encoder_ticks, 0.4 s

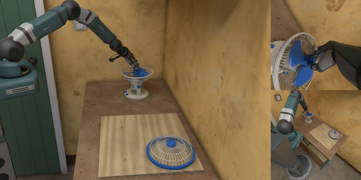R joints -12 59 76 -5 -50, 792 136 202, 44 -38 -81, 65 76 0, 24, tips 16 27 124, 24 67 126, 6 66 126. Torso joints 778. Base. Camera -33 -1189 777, 47 77 -43, 85 -52 1
1914,2720,2911,1995,1481,24,16,27,124,24,67,126,6,66,126,778,0,0,2048

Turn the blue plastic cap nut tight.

1915,2733,2895,2009,1494,7,17,47,118,23,55,122,6,58,121,778,0,0,2048
